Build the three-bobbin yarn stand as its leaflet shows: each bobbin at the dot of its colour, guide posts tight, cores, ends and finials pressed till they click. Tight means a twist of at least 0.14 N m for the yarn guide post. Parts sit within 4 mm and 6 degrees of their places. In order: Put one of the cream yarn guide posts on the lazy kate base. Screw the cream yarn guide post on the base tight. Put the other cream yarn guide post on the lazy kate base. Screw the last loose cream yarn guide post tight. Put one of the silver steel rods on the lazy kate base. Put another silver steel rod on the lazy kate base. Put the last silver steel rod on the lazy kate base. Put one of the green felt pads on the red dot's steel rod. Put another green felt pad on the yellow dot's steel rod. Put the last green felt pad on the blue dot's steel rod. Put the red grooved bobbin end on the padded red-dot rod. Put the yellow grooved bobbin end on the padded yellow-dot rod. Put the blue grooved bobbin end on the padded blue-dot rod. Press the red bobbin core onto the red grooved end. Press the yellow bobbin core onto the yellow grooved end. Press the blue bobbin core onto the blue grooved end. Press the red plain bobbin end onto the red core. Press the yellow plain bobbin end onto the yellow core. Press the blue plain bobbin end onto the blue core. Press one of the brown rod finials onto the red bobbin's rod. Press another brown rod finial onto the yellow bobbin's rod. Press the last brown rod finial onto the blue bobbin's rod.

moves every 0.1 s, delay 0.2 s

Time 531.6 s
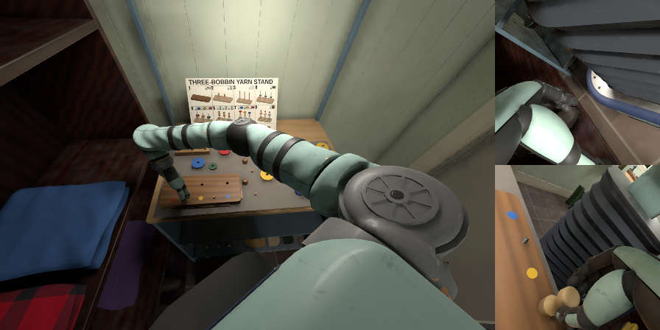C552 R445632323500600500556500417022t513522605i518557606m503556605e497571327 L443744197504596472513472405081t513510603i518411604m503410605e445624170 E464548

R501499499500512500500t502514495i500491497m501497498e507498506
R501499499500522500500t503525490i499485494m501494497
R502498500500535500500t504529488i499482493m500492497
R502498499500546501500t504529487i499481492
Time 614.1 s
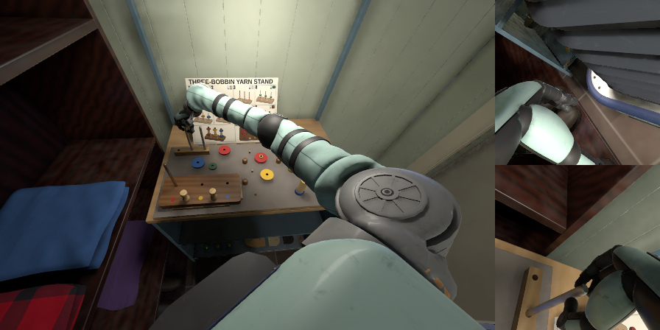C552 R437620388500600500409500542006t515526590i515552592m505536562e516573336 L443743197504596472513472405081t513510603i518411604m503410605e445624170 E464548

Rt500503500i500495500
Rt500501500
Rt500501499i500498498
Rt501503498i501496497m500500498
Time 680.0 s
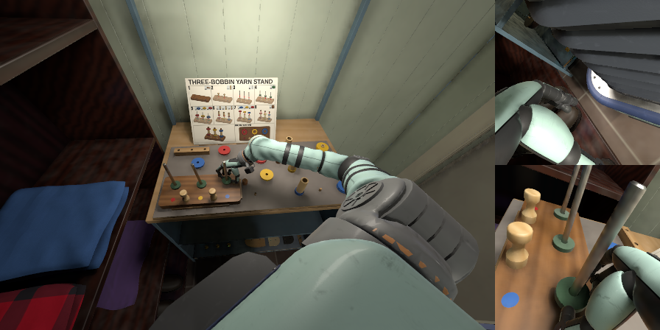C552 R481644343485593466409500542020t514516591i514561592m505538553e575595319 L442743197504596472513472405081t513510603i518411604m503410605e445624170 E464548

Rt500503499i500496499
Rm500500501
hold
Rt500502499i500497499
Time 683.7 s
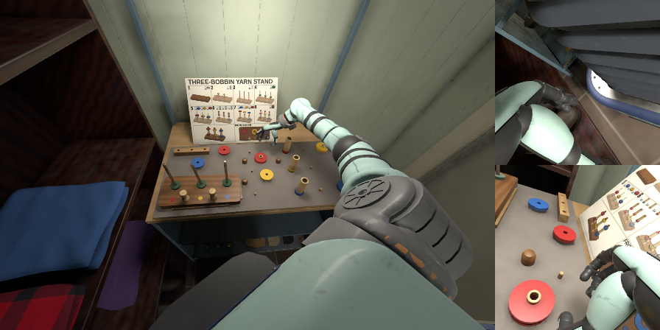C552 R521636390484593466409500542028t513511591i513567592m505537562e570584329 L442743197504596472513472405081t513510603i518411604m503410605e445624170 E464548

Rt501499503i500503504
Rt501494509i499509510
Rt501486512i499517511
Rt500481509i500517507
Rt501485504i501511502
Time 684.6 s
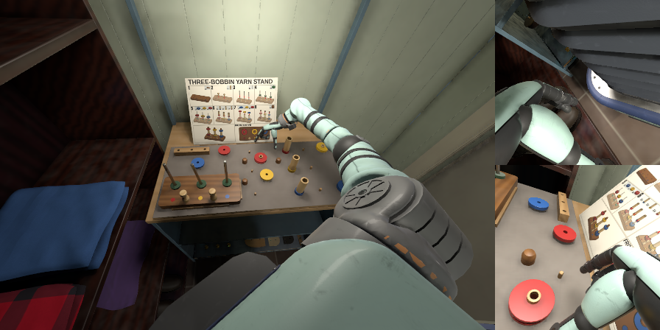C552 R521636390484593466409500542059t514491604i513589604m505537562e570584329 L442743197504596472513472405081t513510603i518411604m503410605e445624170 E464548

Rt499510502i500491502
Rt500506501i500495501
Rt500507501i500494501
Rt500499500i500501500
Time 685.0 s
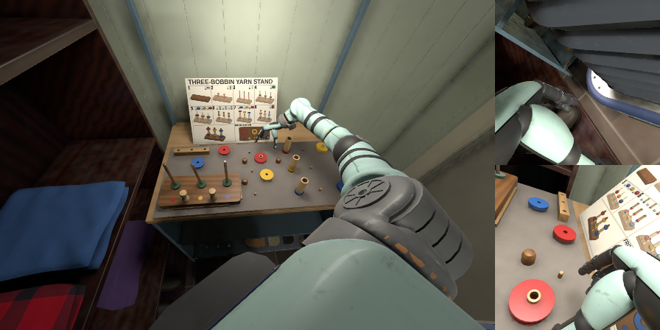C552 R521636390484593466409500542050t513496605i513582606m505537562e570584329 L442743197504596472513472405081t513510603i518411604m503410605e445624170 E464548

Rt500499500
Ri500502499
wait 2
R496502491
R492507482
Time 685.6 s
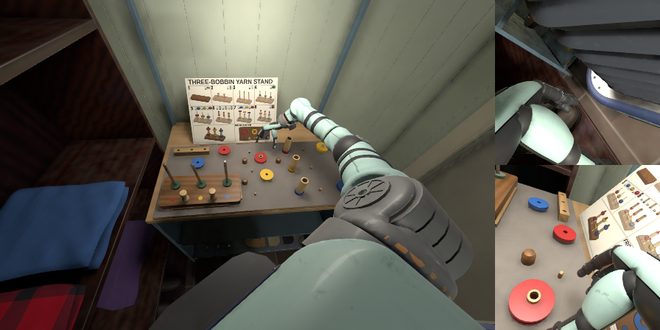C552 R521636390484593466409500542050t513497605i513581605m505537562e570584329 L442743197504596472513472405081t513510603i518411604m503410605e445624170 E464548

R491511479
R491514480
R494516487
R497517494
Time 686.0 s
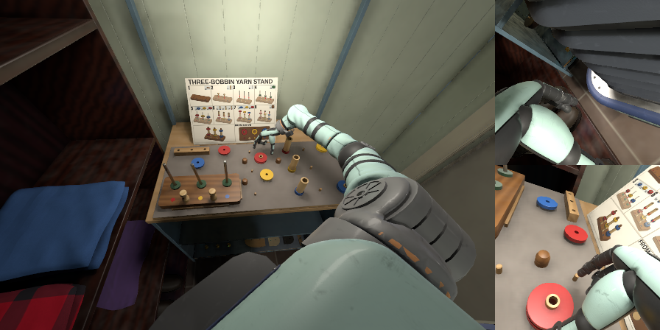C552 R518641382485593466409500542050t513497605i513582605m505537562e575588324 L442743197504596472513472405081t513510603i518411604m503410605e445624170 E464548

R498514498
R500510499
R500504499
hold
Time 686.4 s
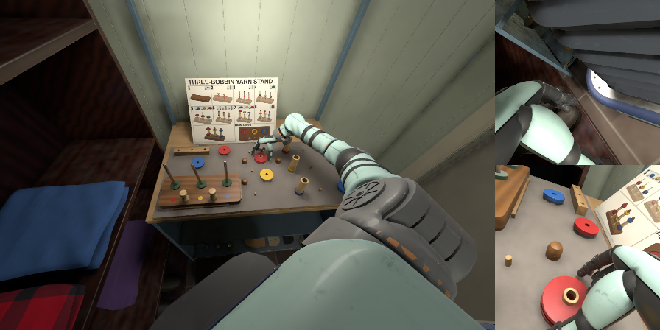C552 R517649381484593466409500542050t513497605i513582605m505537562e573591323 L442743197504596472513472405081t513510603i518411604m503410605e445624170 E464548

hold
Rt500502500i500496500
Rt500504500i500494500
Rt500504500i500494500
Rt500504500i500494500
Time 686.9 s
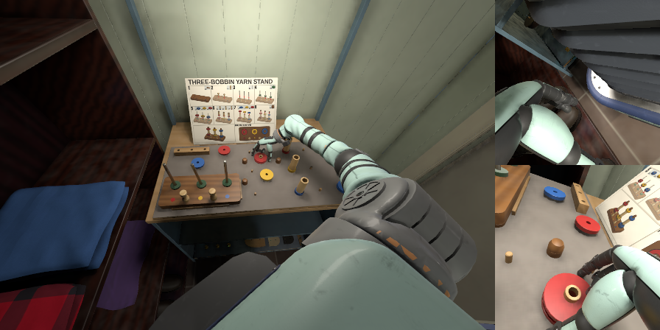C552 R517649381484593466409500542046t513499605i513578605m505537562e573591323 L442743197504596472513472405081t513510603i518411604m503410605e445624170 E464548

Rt500503499i500494500
Rt500503500i500494500
Rt500504500i500494500
Rt500503500i500497500
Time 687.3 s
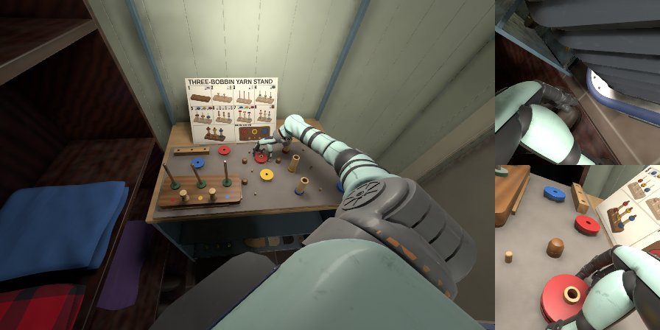C552 R517649381484593466409500542039t513503604i513571605m505537562e573591323 L442743197504596472513472405081t513510603i518411604m503410605e445624170 E464548

Rt500508500i500493500m500500498
Rt501512500i501489499m500500497
hold
Rt500513500i501487499m500500497
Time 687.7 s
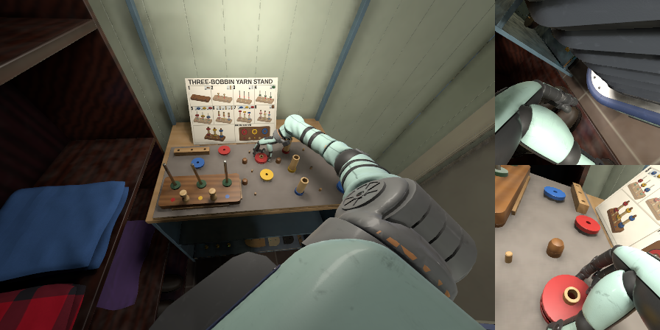C552 R517649381484593466409500542037t513504604i512570605m505537560e573591323 L442743197504596472513472405081t513510603i518411604m503410605e445624170 E464548

Rt500513500
Rm500500497
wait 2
R500495499m500500498
R499490499
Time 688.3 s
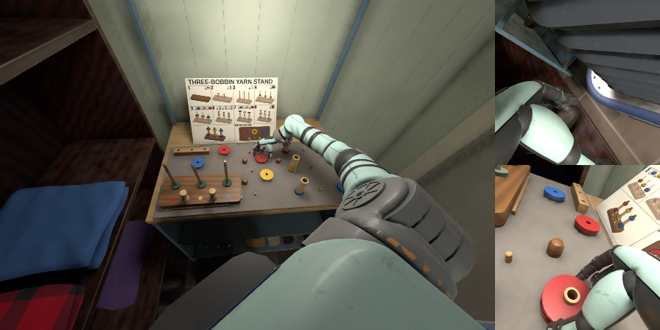C552 R517648381484593466409500542037t513504605i513570605m505537556e573591323 L442743197504596472513472405081t513510603i518411604m503410605e445624170 E464548

R495482496500502500500
R489475493500504500500m500501498
R479472487500509500500
R468471480500513501500
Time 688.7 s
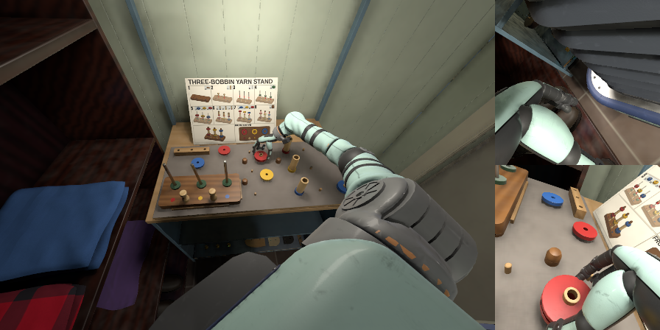C552 R515642380484593467411501545037t513504605i513570605m505537554e577589323 L442743197504596472513472405081t513510603i518411604m503410605e445624170 E464548

R463471477500515501500
R462469477500515501500
R463469477500515501500
R463469477500515500500
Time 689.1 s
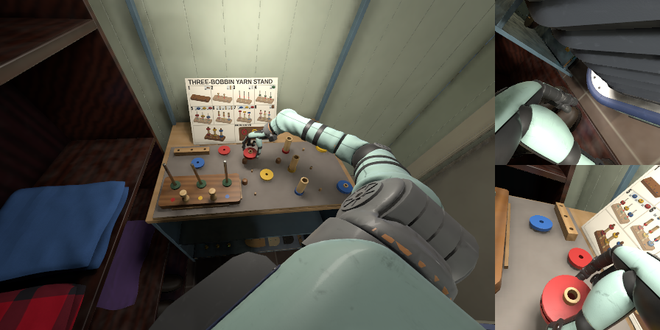C552 R499629371477593472423500563038t513504605i513570605m505538553e583583322 L442743197504596472513472405081t513510603i518411604m503410605e445624170 E464548

R463468477499514501500
R463468478499515501500e483500511
R462469478499515501500
R462471477500515501500
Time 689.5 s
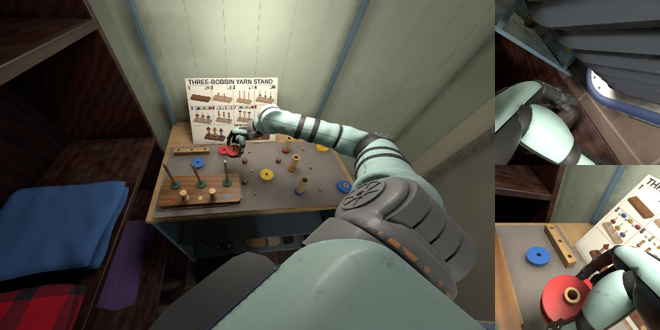C552 R480615361470593478441500581038t513504605i512570605m505538553e579579327 L442743197504596472513472405081t513510603i518411604m503410605e445624170 E464548

R460476476500516500500
R458483475499517500500
R457489474500517500500
R458494474500517500500
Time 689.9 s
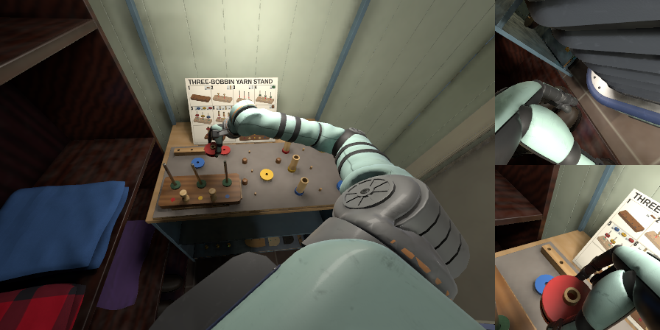C552 R462606350466593486463500593038t513504605i512570605m505538553e562582333 L442743197504596472513472405081t513510603i518411604m503410605e445624170 E464548

R462496477500516500500
R467497479500514500500
R473498483500511501500
R480498487500508501500
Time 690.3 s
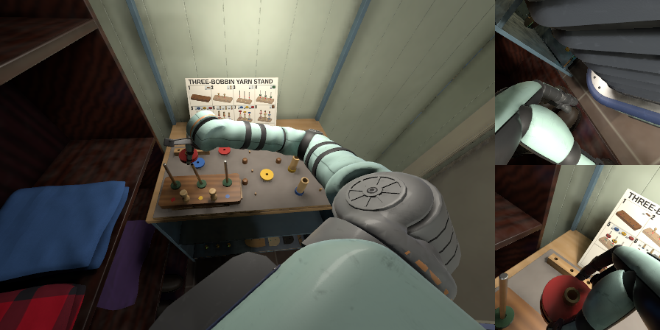C552 R448605342464593493483500599037t513504605i513569605m505538553e538586335 L442743197504596472513472405081t513510603i518411604m503410605e445624170 E464548

R490498492500505500500
hold
hold
hold
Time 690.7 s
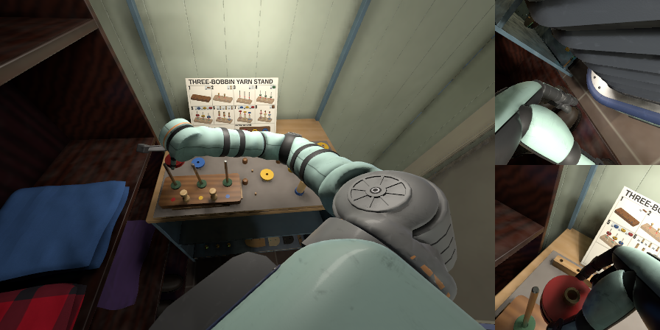C552 R442605339463593497491500600038t513504605i513569605m505538553e530587334 L443743197504596472513472405081t513510603i518411604m503410605e445624170 E464548

hold
hold
R502499500
hold
hold
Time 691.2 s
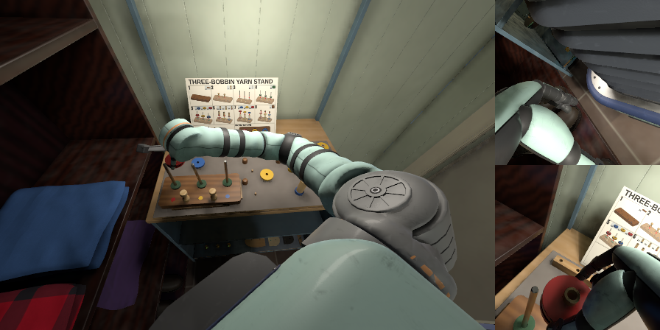C552 R442605339463593497491500600038t513504605i513569605m505538553e530587333 L442743197504596472513472405081t513510603i518411604m503410605e445624170 E464548

hold
R490498498
R480498498
R479500498
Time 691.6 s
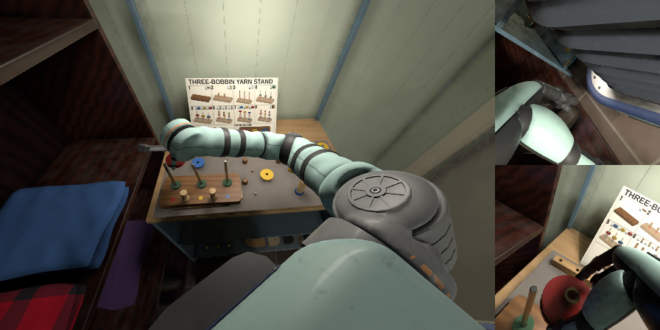C552 R440605339463593496491500600037t513504605i513569605m505538553e528587333 L442743197504596472513472405081t513510603i518411604m503410605e445624170 E464548

R481501498
R488501499
R495502499
R499504500
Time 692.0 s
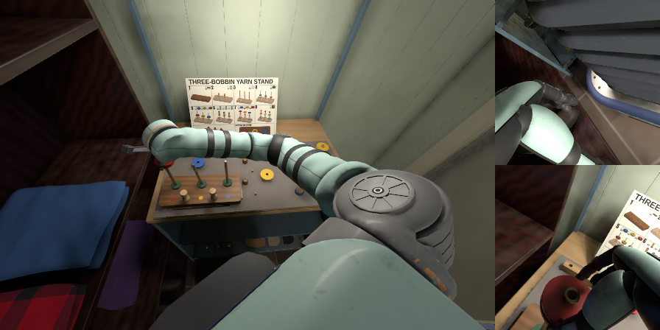C552 R432606339463593496491500600038t513504605i513569605m505538553e521586332 L443744197504596472513472405081t513510603i518411604m503410605e445624170 E464548

R500504499
R501506499
R501507499
hold
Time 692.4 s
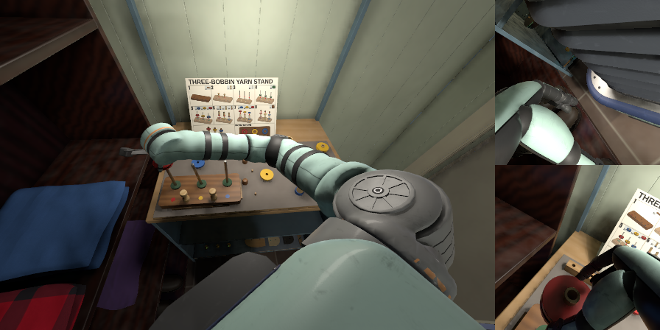C552 R431609339463593497491500600037t513504605i512569605m505538553e521587331 L442743197504596472513472405081t513510603i518411604m503410605e445624170 E464548

R501500499
hold
hold
R501514500
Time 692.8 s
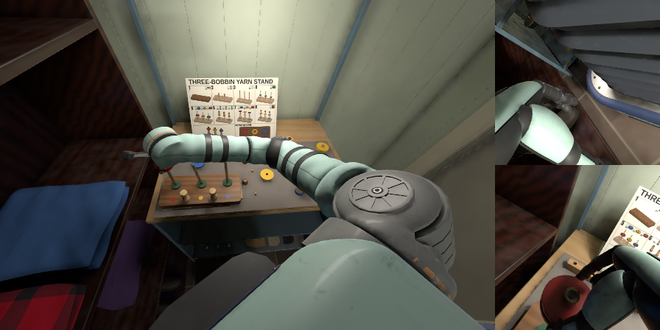C552 R431610339463593497491500600037t513504605i513569605m505538553e521588331 L442743197504596472513472405081t513510603i518411604m503410605e445624170 E464548

R501531500
R501540499
R501542499e505512493
R501537500e504509494
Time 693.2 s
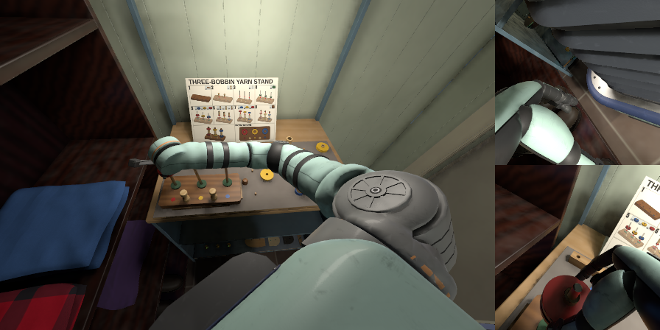C552 R431625339463593496491500600037t513504605i512569605m505538553e523593328 L442743197504596472513472405081t513510603i518411604m503410605e445624170 E464548

R501531500e503509494
R501523499e501507496
R501516499
R501508499
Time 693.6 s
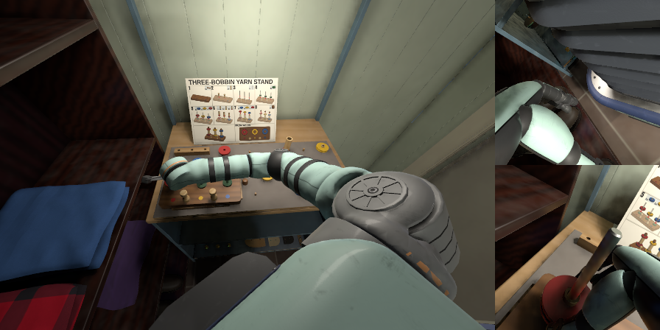C552 R431637339463593497491500600037t513504605i512569605m505538553e524596326 L442743197504596472513472405081t513510603i518411604m503410605e445624170 E464548

R501501499
hold
hold
hold
hold
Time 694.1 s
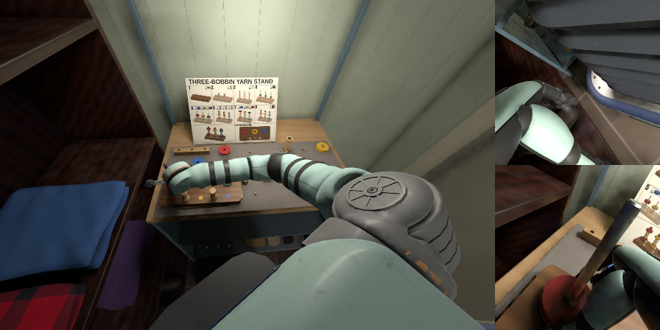C552 R431640339463593497491500600037t513504605i512569605m505538553e524597325 L442743197504596472513472405081t513510603i518411604m503410605e445624170 E464548

R501498500500501500500t500507500i500494500
R501498500500502500500t500499500i500499500
R501498499500502500500i500501500
Rt500498500i500501500
R501498499500501500500t500498500i500502500
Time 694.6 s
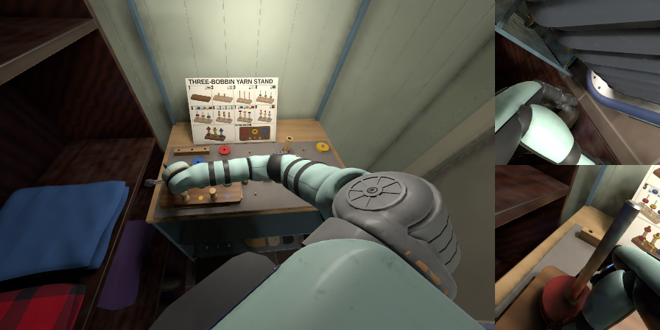C552 R431640339463593497494500600040t512502604i512571605m505538553e524597325 L442743197504596472513472405081t513510603i518411604m503410605e445624170 E464548

R501498499500502500500t500498500i500503500
R501496500t500493500i500510500m500499503
R500491500501499500500t500495500m500500505
R500481499501497500500t500498500m500500505
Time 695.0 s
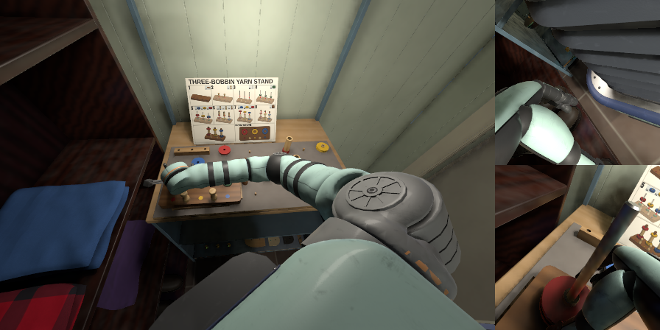C552 R432639339463593498495501600045t512499604i512575605m505538554e523598325 L443743197504596472513472405081t513510603i518411604m503410605e445624170 E464548

R501470499500497500500m500500505
R501458500m500499504e499485510
R503450501m500499504e497482511
R512452507500501500500e505484512
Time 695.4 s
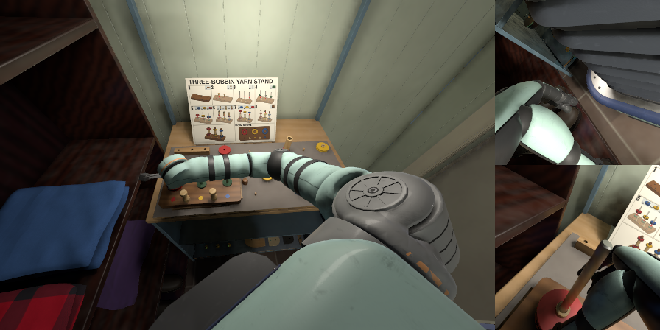C552 R431624339463593497492500600050t512497605i512581605m505537561e523594328 L442744197504596472513472405081t513510603i518411604m503410605e445624170 E464548

R523459514500503500500
R534469521500504500500
R542479526500505500500
R545488527500506499500
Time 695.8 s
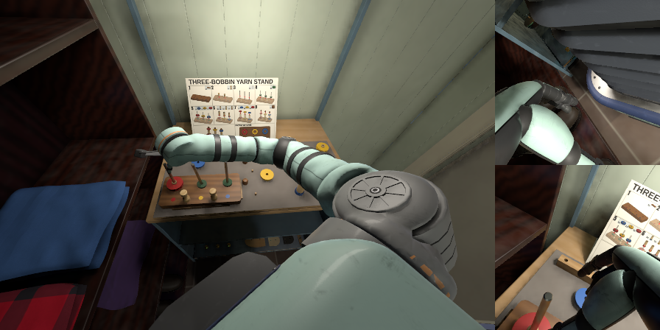C552 R441609345462593499495500600050t512497605i512581605m505536562e530588333 L443744197504596472513472405081t513510603i518411604m503410605e445624170 E464548

R546494527499507499500
R547499526500507500500e544492502
R547504524500506500500e545492499
R547507523500506499500e544493495
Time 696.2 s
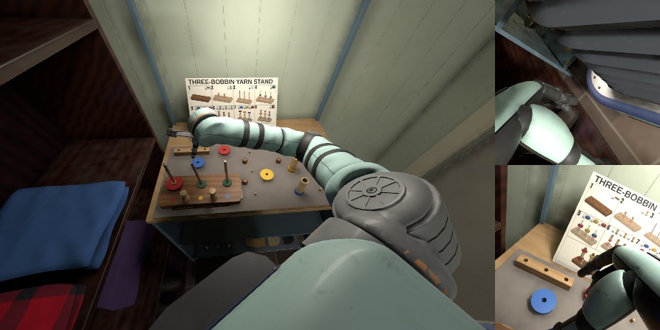C552 R461607357462593502505500600050t512497605i512581605m505536562e548585335 L442743197504596472513472405081t513510603i518411604m503410605e445624170 E464548

R547508523500507499500e543492492
R548508521500507500500
R548509520500506500500
R548508519500506499500
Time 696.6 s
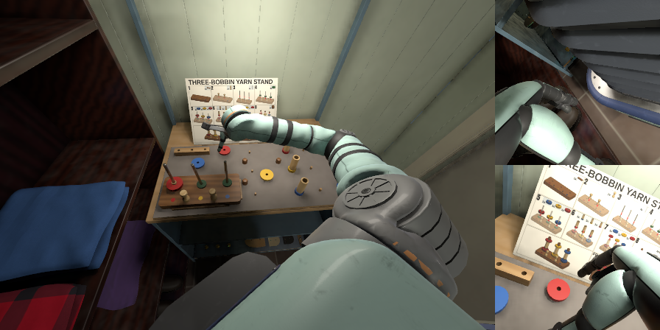C552 R482611367463593505515500599050t512497605i512581605m505536562e568582331 L442744197504596472513472405081t513510603i518411604m503410605e445624170 E464548

R548508518500507499500
R548509518500507500500
R548509518501507500500
R548508517501507499500
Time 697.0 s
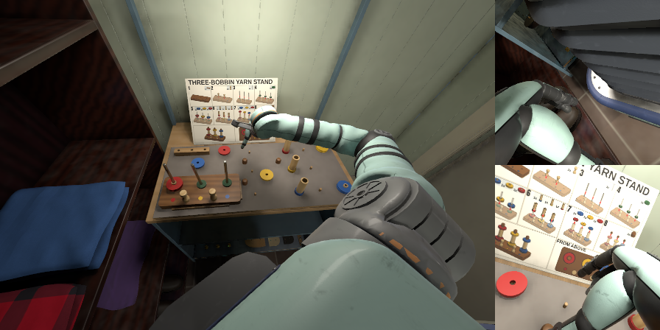C552 R506616377464593509526501597050t512497605i512581605m505536562e584575324 L442744197504596472513472405081t513510603i518411604m503410605e445624170 E464548

R549508516500506499500
R549509514500506500500e523476485
R549509513500507500500
R550508512500507500500
